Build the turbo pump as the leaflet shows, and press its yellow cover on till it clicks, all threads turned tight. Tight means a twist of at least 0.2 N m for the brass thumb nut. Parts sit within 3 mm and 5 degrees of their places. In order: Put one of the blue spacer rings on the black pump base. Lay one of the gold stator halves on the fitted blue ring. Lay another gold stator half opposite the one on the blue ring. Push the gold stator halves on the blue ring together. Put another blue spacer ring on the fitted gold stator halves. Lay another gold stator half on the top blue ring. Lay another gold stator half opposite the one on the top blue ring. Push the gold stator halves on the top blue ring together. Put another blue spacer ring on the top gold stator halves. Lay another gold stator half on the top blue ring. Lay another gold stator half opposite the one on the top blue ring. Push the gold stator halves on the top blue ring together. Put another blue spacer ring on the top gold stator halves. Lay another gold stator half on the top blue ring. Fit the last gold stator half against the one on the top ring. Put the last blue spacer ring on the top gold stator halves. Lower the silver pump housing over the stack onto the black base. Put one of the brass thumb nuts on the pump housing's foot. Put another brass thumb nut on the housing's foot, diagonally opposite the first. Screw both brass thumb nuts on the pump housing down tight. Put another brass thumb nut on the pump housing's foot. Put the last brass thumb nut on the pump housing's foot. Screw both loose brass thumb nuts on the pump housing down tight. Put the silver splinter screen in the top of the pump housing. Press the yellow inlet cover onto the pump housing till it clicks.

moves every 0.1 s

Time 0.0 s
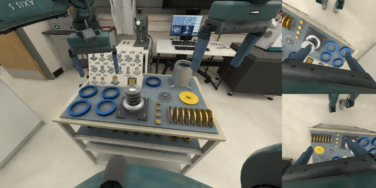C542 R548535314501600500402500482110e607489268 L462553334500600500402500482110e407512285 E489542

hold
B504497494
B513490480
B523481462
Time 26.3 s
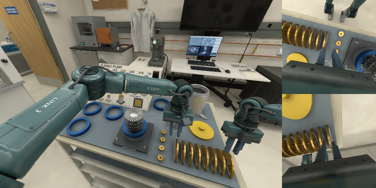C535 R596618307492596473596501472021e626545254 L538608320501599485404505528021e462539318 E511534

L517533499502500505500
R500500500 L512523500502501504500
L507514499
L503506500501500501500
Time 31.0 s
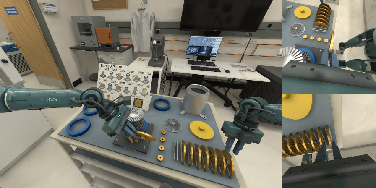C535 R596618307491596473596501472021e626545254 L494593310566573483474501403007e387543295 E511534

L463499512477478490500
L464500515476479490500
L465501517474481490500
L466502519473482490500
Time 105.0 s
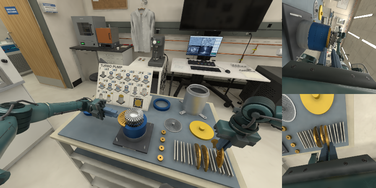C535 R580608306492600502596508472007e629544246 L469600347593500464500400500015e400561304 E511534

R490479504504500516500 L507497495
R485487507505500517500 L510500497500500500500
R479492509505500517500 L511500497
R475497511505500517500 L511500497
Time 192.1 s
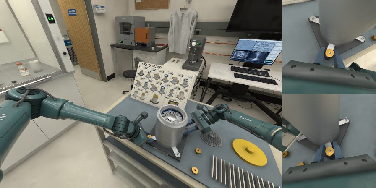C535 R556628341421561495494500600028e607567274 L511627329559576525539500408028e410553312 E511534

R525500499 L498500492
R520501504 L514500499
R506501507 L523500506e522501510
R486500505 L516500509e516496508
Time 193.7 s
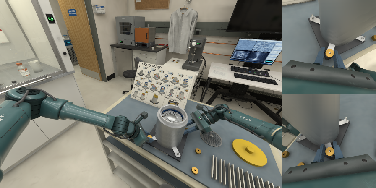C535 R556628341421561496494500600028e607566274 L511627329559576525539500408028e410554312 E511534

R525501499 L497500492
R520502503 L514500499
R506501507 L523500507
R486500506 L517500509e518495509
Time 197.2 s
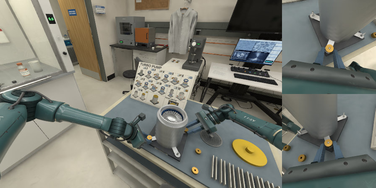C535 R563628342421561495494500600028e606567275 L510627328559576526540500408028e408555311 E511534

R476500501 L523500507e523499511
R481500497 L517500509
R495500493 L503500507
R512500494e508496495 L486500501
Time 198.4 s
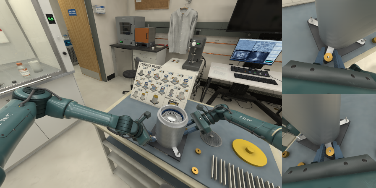C535 R556628341421561496495500600029e607567274 L515627331559577525539500408028e414554314 E511534

R525500499 L477500493
R519501503 L484500490
R505501506 L497500492
R487500505 L514500499
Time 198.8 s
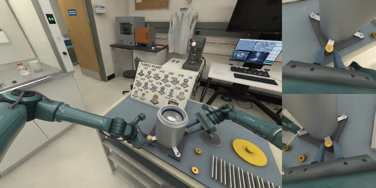C535 R563628342421561495494500600027e606567275 L510627328559576526539500408028e408555311 E511534

R476500501 L523500507
R481499497 L517500509e519496509
R495499493 L503500507
R514499495 L487500500
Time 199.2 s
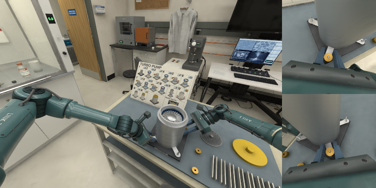C535 R556628341421561496495500600028e607567274 L515627331559577525539500408028e414553314 E511534

R524500499 L478500493
R519501503 L484500490
R505501506 L497500492
R487500505 L514500499
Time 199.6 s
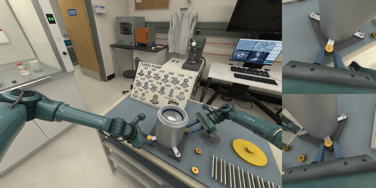C535 R563628342421561495494500600027e606567275 L510627328559576526540500408028e409554311 E511534

R476500501 L523500507
R481499497 L517500509
R494499493 L503500508e505494503
R513500494 L487500500e490495496
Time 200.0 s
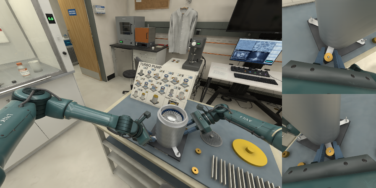C535 R556628341421562496495500600029e607567273 L515627331559577525539500408028e414554314 E511534

R525501499 L478500493e480497491
R520501503 L483500491
R505501506 L498500492
R487500505 L514500499
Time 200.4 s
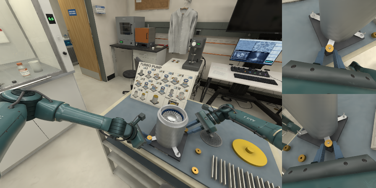C535 R563628342421561495494500600028e606567275 L510627328559577526540500408028e409554312 E511534

R477500501 L522500506
R489499500 L512500504
R506499499 L499500500
R510500498 L494500499
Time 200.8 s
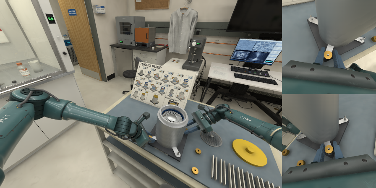C535 R559628341421561495494500600027e606567274 L514627329559577525539500408027e413555313 E511534

R505500499
hold
hold
hold
R506500503 L494500495
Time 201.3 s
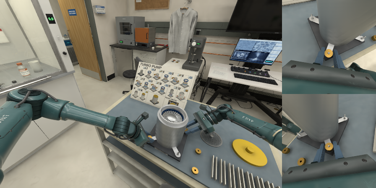C535 R560628341421561496495500600027e607567274 L513627330559577525539500408027e412554313 E511534

R508500505 L490500491
R494499503 L503500497
R480499501e500496502 L519500505e519499509
R482499497 L517500509e517494509
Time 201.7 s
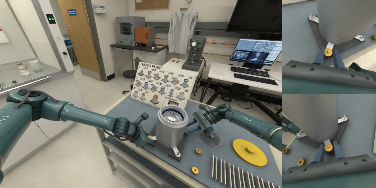C535 R558629342421562495494501600028e606567275 L514627330559577526540501408029e413555313 E511534

R495500494 L503499507e503496502
R512500494 L486499501e488497495
R524500499 L478500493e480497491
R520501503 L484501491e485502492
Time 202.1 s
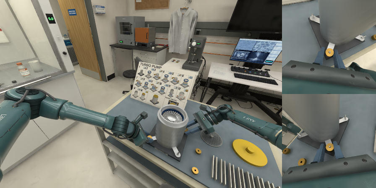C535 R561628341421561496495500600028e608566273 L511627329559576525539500408028e410553312 E511534

R505501506 L498500492e497503498
R486500505 L514500499
R477500502 L523500507
R488499500 L517500509
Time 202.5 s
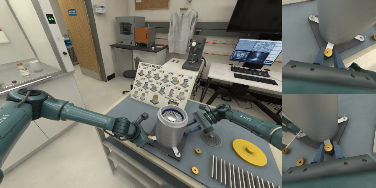C535 R558629342421562495494501600029e605567275 L514627330559577526540501408029e413555313 E511534

R506499499 L503500507
R510499499 L487500501
L478500493
L483500490
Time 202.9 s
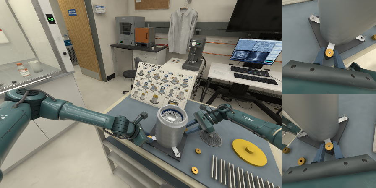C535 R560628341421561495494500600027e606567274 L510627329559576525539500408028e409554312 E511534

L497500492
L514500499e513502506
L523500507e523499511
L517500509
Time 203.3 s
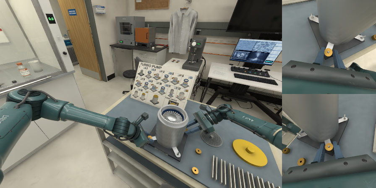C535 R560628341421561495495500600027e607567274 L514627329559577526540501408028e413555313 E511534

L503500508
L487500501
L477500493
L483501490
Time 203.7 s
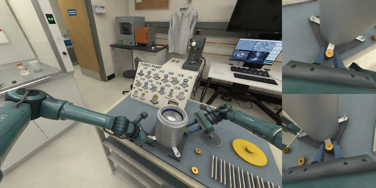C535 R560628341421561496495500600027e606567274 L511627329560576525539500408028e409554312 E511534

L497500491
L514500499
L522500507e522498511
L516499509
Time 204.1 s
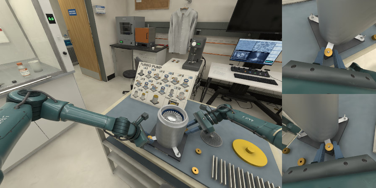C535 R560628341421561495494500600027e607567274 L514627329559577526540501408028e413555313 E511534

L503500508
L487500501
L478500493
L484501490
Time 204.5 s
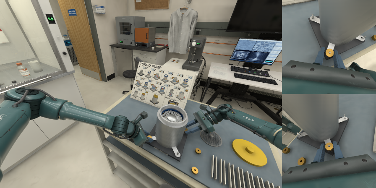C535 R560628341421561496495500600027e607567274 L511627329559576525539500408028e409554312 E511534

L497500491
L514500499
L523500508
L517500510
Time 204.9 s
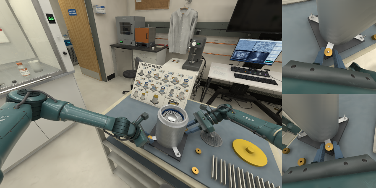C535 R560628341421561496495500600027e607567274 L514627329559577526540501408028e413555313 E511534

L503500508e505494503
L486500501e488493496
L478500494e480497491
L489501495
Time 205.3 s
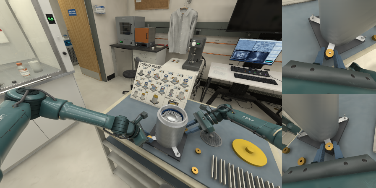C535 R560628341421561496495500600027e606567274 L511627330560576525539500408028e410554312 E511534

L506500500
L509500501
L504500500
hold
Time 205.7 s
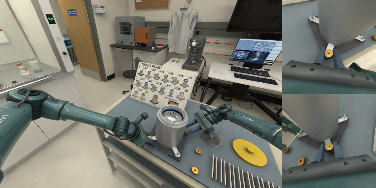C535 R560628341421561495494500600027e606567274 L513627329559577525539500408027e411554313 E511534

hold
hold
R506500503 L494500495
R508500505 L491500491
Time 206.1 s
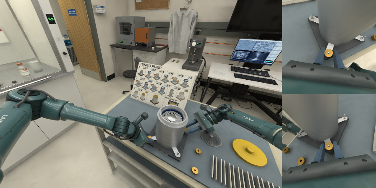C535 R561629342421561495494500600028e606567275 L512627329559577525539500408027e410555312 E511534

R493500503 L504500498
R481499502 L519501506
R489499500 L516500509
R504500499 L502500508
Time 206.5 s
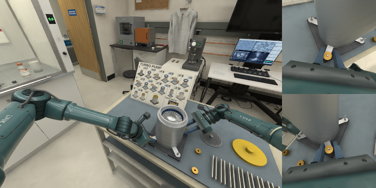C535 R558628342421562495494501600028e606567275 L515627330559577526540500408027e414555314 E511534

R508500499 L487500501e491493497
R504500499 L478500493
L485500491
L498500492
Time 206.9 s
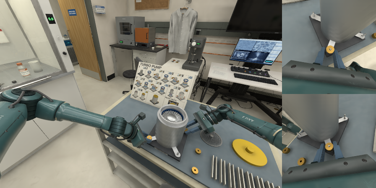C535 R560628341421561496495500600027e607567274 L509627328559576525539500408027e408554311 E511534

L514499499
L523500507
L517500510
L503500508
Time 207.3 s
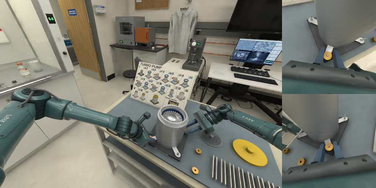C535 R560628341421561496495500600027e607567274 L515627330559577525539500408027e414555314 E511534

L486500501
L477500493
L484501490e486499493
L497500491
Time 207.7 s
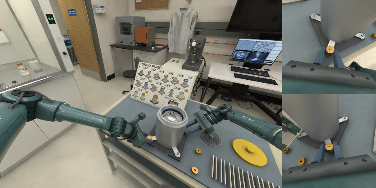C535 R560628341421561496495500600027e607567274 L509627328559576525539500408027e408554311 E511534

L514500499
L523500507
L517500510
L504500508
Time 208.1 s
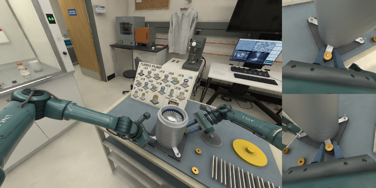C535 R560629341421561496495500600027e607567274 L515627330559577525539500408027e414555314 E511534

L486500501
L478500494
L491500496e493498497
R500500500500500500473 L506501500500500500472
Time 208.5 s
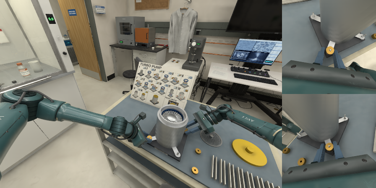C535 R560628341421561496494500600027e607567274 L511627329559576525539500408028e410554312 E511534

L509500501
L504500500
hold
L502500500500500500500
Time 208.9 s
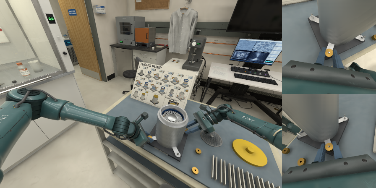C535 R560628341421561496495500600024e607567274 L513627329559577525539500408023e412554313 E511534

hold
R500500500500501500500 L502500500500501500500
R500500500500506500500 L502500500500506500500
R501500501500512500500 L502500499500513500500
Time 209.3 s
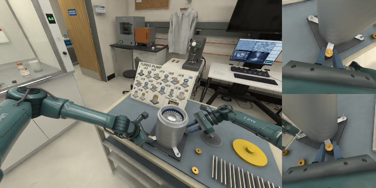C535 R560628341421562501501500600024e608567273 L513627329560577522534500406023e412553313 E511534

R501500501500516500500 L503500499500518500500e512469508
R501500501500518500500 L503500497500520500500
R501500501500518501500 L503500500501518500500e526462509
R502500500500514501500 L502500500501514500500e506495502
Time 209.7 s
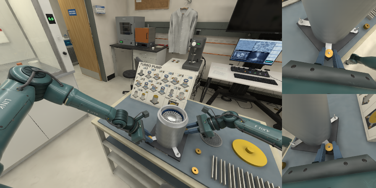C535 R560629342424561521527500596023e616566264 L513628329563577506509500400024e419539317 E511534

R502500500500511500500 L501500499501512500500e488522497
R501500500499510500500 L500500499500511499500
R501500500499510500500 L500500499500511499500
R501500500500511500500 L500500499500512500500
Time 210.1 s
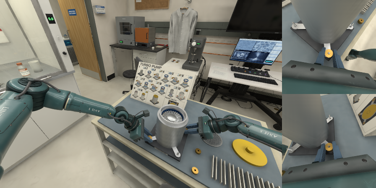C535 R560628342428562532540500591023e619565260 L513627329564577495493500400024e415547315 E511534

R502500500500513501500 L500500498500513500500
R502500500500512501500 L500500498500512500500
R501500499500508500500 L500500499501507500500
hold
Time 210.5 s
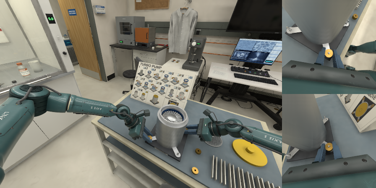C535 R560628342433561541552500585023e622563256 L513627328563577487480500402024e414552314 E511534

L501500499500501500500
hold
hold
R501500499499500500510 L500500499500500500510
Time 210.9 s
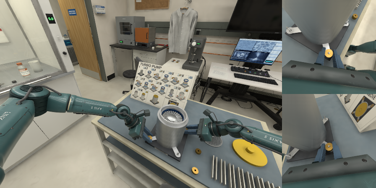C535 R560628342433561541552500585023e622563256 L513627328563577487480500402024e414552314 E511534

R501500499499500500507 L500500499500500500506
R501500499500501500500
R500500500
R500500500500496500500 L500501501500496500500
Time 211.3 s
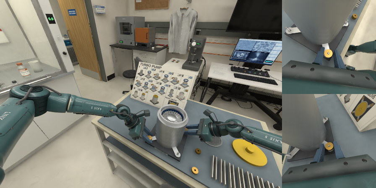C535 R560628342433562541552500585030e622563256 L513627328563577487481500402030e414552314 E511534

R499500500500486500500e493503510 L501501502501486500500
R499500500500480500500 L501500503501480500500e511465507
R499499500500482500500 L500498502500482500500e517462507
R499501499500486500500 L499499501500486500500e509479503
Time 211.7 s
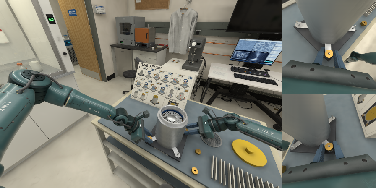C535 R560629342424561522529501596030e618565262 L513628329564577504505500400030e418541316 E511534

R499500499500487500500 L500501499499487500500
R500499500500488499500 L500500500499488500500
R500500500501493499500 L499500502500492500500
R500501500501498500470 L499500502501496500470
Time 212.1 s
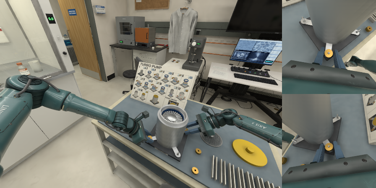C535 R560628342422562512515500599030e614566267 L513627329563577512519500402029e415545315 E511534

hold
hold
hold
L500500500500501500500
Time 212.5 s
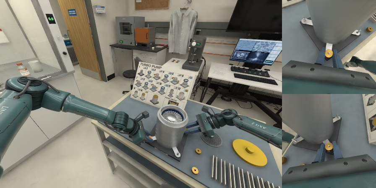C535 R560628342422561512515500599024e614566267 L513627329563577513520500402023e415546315 E511534

R500500500499505500500 L500500499500506500500e506489503
R500499500499511500500 L500500499500512500500
R500499500500514500500 L500500499500515500500
R501499500500514501500 L500500499501514501500e495512499
